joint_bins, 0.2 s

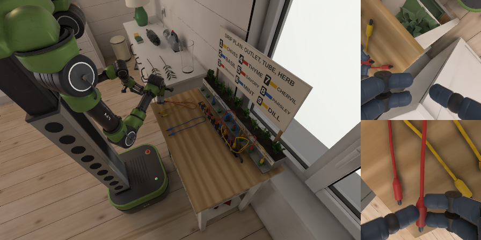R joints -43 1 105 16 -68 161, 385 114 802, -4 4 -100, -46 -89 -2, 4, tips 0 -10 126, 12 11 129, -12 10 129. L joints -7 -40 142 -18 -103 -44, 271 211 839, 44 -21 -87, -52 73 -44, 17, tips 0 18 130, 12 -17 130, -12 -17 130. Torso joints 600. Base. Camera 244 -739 1608, 18 62 -77, 92 -38 -9

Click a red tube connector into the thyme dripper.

130 125 152 137 118 94 0 128 128 128 128 128 128 128 128 128 128 128 128 128 128 128 36 128 128 128 128 128 128 128 128 128 128 128 128 128
